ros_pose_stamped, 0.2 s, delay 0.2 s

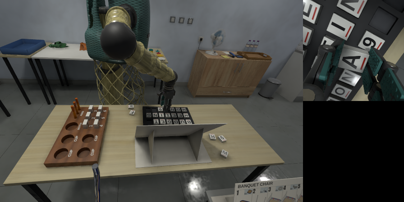R 451 -331 82, 1 0 -100, -50 87 0, 41. Base. Camera 504 -1145 705, -15 79 -59, 96 25 9
pose: {position: {x: 0.4511, y: -0.3310, z: 0.0823}, orientation: {x: -0.258, y: 0.966, z: -0.002, w: 0.002}}
gripper: {position: 0.0410}
base: {forward: 0.0000, left: 0.0000, turn_left: 0.000}

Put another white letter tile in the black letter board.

pose: {position: {x: 0.3770, y: -0.3319, z: 0.0669}, orientation: {x: -0.170, y: 0.985, z: -0.002, w: -0.002}}
gripper: {position: 0.0313}
